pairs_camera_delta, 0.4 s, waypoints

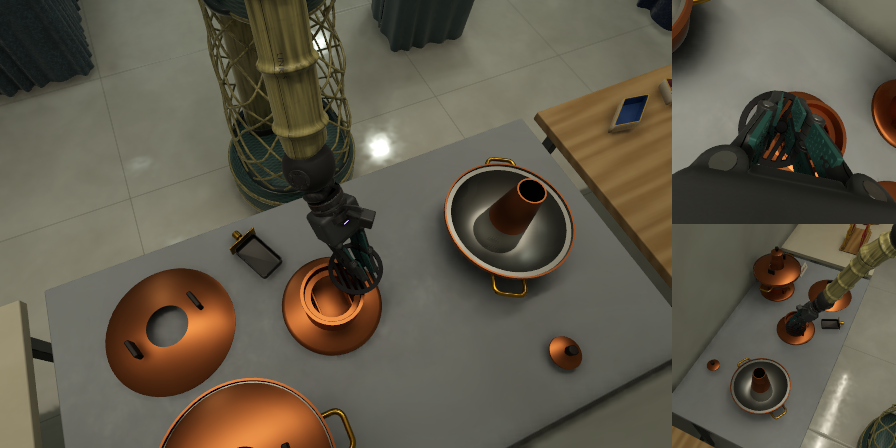R 46 78 787, 39 75 54, -73 61 -32, 15. Base. Camera 882, 2 -44 -90

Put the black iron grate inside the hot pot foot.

position x=-36 y=+33 z=-18 grip=-14 | base forward=+0 left=+0 turn_left=+0.0
